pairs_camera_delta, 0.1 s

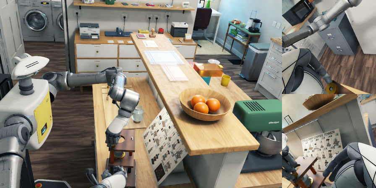R -122 318 1021, -31 -1 95, 95 -9 31, 19, tips 16 33 134, 25 69 135, 6 68 135, -11 69 131. L -135 236 1184, -9 85 52, 50 -41 76, 14, tips 15 -30 134, 16 -71 136, 7 -48 68, -11 -47 60. Base. Camera 1888, 8 -86 -50

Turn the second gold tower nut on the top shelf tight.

R: position x=+0 y=-1 z=+1 rotation rx=-0.1 ry=+0.0 rz=+0.0 grip=+1 thumb thumb_x=+0 thumb_y=+0 thumb_z=+0 index index_x=+0 index_y=+0 index_z=+0 middle middle_x=+0 middle_y=+0 middle_z=+0 ring ring_x=+0 ring_y=+0 ring_z=+0 | L: position x=+0 y=-2 z=+0 rotation rx=+1.5 ry=-23.2 rz=-14.0 grip=+4 thumb thumb_x=+0 thumb_y=+3 thumb_z=+0 index index_x=+0 index_y=-4 index_z=+0 middle middle_x=+0 middle_y=+0 middle_z=+1 ring ring_x=+0 ring_y=+0 ring_z=+0 | base forward=+0 left=+0 turn_left=+0.0
